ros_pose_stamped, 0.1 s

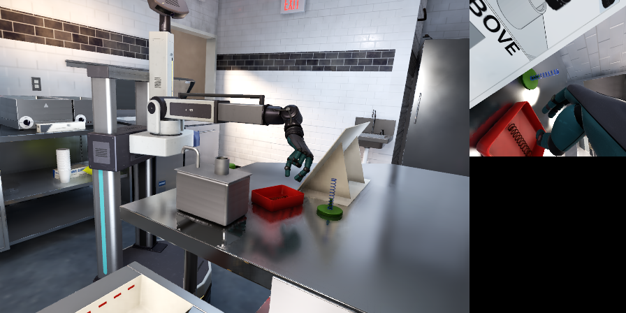R 707 -384 978, -32 -36 -88, 77 -64 -2, 31, tips 14 25 122, 23 70 123, 6 71 123, -9 32 78, -18 32 70. Base. Camera 719 -1346 1241, -22 95 -22, 97 23 6
pose: {position: {x: 0.7066, y: -0.3835, z: 0.9784}, orientation: {x: 0.875, y: 0.415, z: -0.229, w: 0.096}}
gripper: {position: 0.0308}
thumb: {thumb_x: 0.0144, thumb_y: 0.0245, thumb_z: 0.1216}
index: {index_x: 0.0234, index_y: 0.0701, index_z: 0.1230}
middle: {middle_x: 0.0059, middle_y: 0.0706, middle_z: 0.1226}
ring: {ring_x: -0.0085, ring_y: 0.0317, ring_z: 0.0784}
little: {little_x: -0.0183, little_y: 0.0324, little_z: 0.0703}
base: {forward: 0.0000, left: 0.0000, turn_left: 0.000}

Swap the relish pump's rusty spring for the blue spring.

pose: {position: {x: 0.7535, y: -0.3975, z: 1.0067}, orientation: {x: 0.856, y: 0.493, z: -0.144, w: 0.060}}
gripper: {position: 0.0310}
thumb: {thumb_x: 0.0145, thumb_y: 0.0244, thumb_z: 0.1216}
index: {index_x: 0.0242, index_y: 0.0708, index_z: 0.1222}
middle: {middle_x: 0.0058, middle_y: 0.0707, middle_z: 0.1226}
ring: {ring_x: -0.0086, ring_y: 0.0316, ring_z: 0.0781}
little: {little_x: -0.0178, little_y: 0.0322, little_z: 0.0699}
